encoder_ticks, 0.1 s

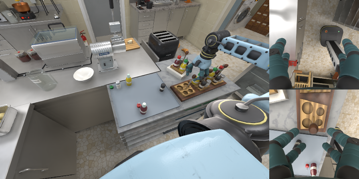R joints 66 108 -73 100 -84 83 -6, 319 -572 186, 0 0 -100, -100 3 0, 57, tips 19 -38 131, 19 35 131, -19 27 130, -19 -27 130. L joints 10 120 7 116 -56 92 -64, 357 359 357, 0 0 -100, 0 -100 0, 112, tips 19 66 131, 19 -66 131, -19 -66 131, -19 66 131. Torso joints 800. Base. Head -30 52. Camera 117 -39 613, 53 -31 -79, -50 -87 0
2803,3273,1218,3184,1091,2995,1984,57,19,-38,131,19,35,131,-19,27,130,-19,-27,130,2165,3411,2128,3372,1415,3095,1321,112,19,66,131,19,-66,131,-19,-66,131,-19,66,131,800,0,0,2048,1708,2640

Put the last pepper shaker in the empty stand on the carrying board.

2808,3253,1264,3206,1089,3043,2136,73,19,-44,130,19,45,131,-19,43,131,-19,-42,131,2162,3412,2129,3370,1415,3094,1320,112,19,66,131,19,-66,131,-19,-66,131,-19,66,131,800,0,0,2048,1709,2640
